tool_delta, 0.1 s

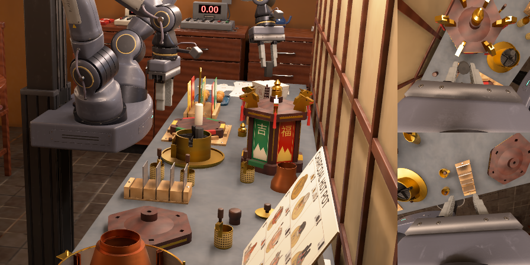R -77 390 1580, 0 100 0, -31 0 -95, 44. L 245 350 2016, 10 94 -33, -95 0 -30, 28. Base. Camera 651, 1 28 96, 100 -4 0

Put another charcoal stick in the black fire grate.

R500500500500500500500 L503565498503500492496 B500500500
